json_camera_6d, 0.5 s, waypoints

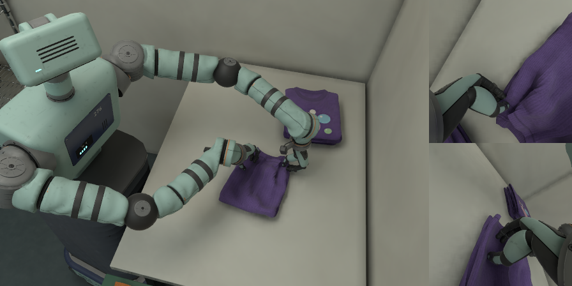R 112 67 1212, 17 62 76, 67 -64 37, 30, tips 13 18 104, 18 61 105, 4 60 105. L 237 76 1205, -50 34 80, -76 -61 -21, 1, tips 13 -33 103, 17 -46 105, 3 -47 104. Base. Camera 1018, 0 -62 -79
{"right": {"position": [0.112, 0.067, 1.212], "rotation": [-0.722, -0.445, 0.530, 0.670, -0.641, 0.373], "gripper": 0.030, "thumb": [0.013, 0.018, 0.104], "index": [0.018, 0.061, 0.105], "middle": [0.004, 0.060, 0.105]}, "left": {"position": [0.237, 0.076, 1.205], "rotation": [-0.416, 0.715, -0.561, -0.762, -0.611, -0.214], "gripper": 0.001, "thumb": [0.013, -0.033, 0.103], "index": [0.017, -0.046, 0.105], "middle": [0.003, -0.047, 0.104]}, "base": [0.000, 0.000, 0.000]}

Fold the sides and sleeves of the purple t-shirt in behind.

{"right": {"position": [0.113, 0.069, 1.213], "rotation": [-0.721, -0.446, 0.530, 0.671, -0.642, 0.372], "gripper": 0.032, "thumb": [0.014, 0.016, 0.104], "index": [0.018, 0.061, 0.105], "middle": [0.004, 0.060, 0.105]}, "left": {"position": [0.243, 0.078, 1.203], "rotation": [-0.416, 0.715, -0.562, -0.768, -0.607, -0.205], "gripper": 0.000, "thumb": [0.014, -0.042, 0.100], "index": [0.017, -0.039, 0.102], "middle": [0.003, -0.045, 0.103]}, "base": [0.000, 0.000, 0.000]}
